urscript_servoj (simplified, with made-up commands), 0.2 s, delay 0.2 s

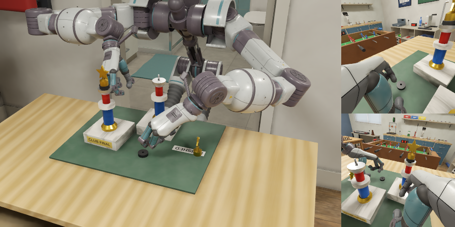R joints 131 49 -85 128 -118 68 -87, 674 -11 961, 1 42 -91, 100 1 1, 23, tips 24 28 133, 25 88 135, 9 55 93. L joints 102 48 -52 91 89 -67 16, 840 179 894, -19 -39 -90, -89 45 0, 28, tips 24 -25 133, 25 -91 135, 9 -54 93. Torso joints 272. Camera 1710 580 1558, -80 -32 -51, -36 93 -1
right: servoj([2.2893, 0.8515, -1.4829, 2.2279, -2.0523, 1.1794, -1.5244])
right: rq_move(206)
right: set_thumb([0.024, 0.028, 0.133])
right: set_index([0.025, 0.088, 0.135])
right: set_middle([0.009, 0.055, 0.093])
left: servoj([1.7739, 0.8330, -0.9100, 1.5826, 1.5575, -1.1726, 0.2807])
left: rq_move(195)
left: set_thumb([0.024, -0.025, 0.133])
left: set_index([0.025, -0.091, 0.135])
left: set_middle([0.009, -0.054, 0.093])
set_torso([0.272])

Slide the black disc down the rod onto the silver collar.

right: servoj([2.2856, 0.8618, -1.4834, 2.2312, -2.0465, 1.1781, -1.5316])
right: rq_move(205)
left: servoj([1.7840, 0.7696, -0.9283, 1.5438, 1.5392, -1.1883, 0.2328])
left: set_thumb([0.024, -0.024, 0.133])
left: set_index([0.025, -0.092, 0.135])
